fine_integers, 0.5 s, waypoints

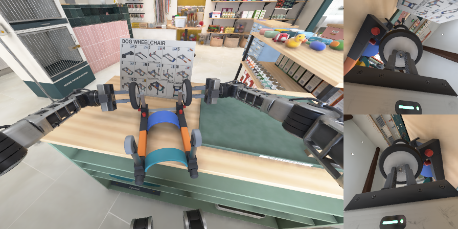R 564 -151 112, 1 100 0, -26 0 -97, 23. L 567 117 112, -1 -100 0, 50 0 87, 23. Base. Head -7 43. Camera 122 -10 405, 72 -9 -69, -12 -99 0
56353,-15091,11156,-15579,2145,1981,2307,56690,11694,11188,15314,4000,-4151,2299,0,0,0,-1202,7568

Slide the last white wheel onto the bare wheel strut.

56311,-15239,11180,-15576,2138,1985,4908,56625,11818,11206,15316,3943,-4095,3701,0,-3,-4,-1202,7568
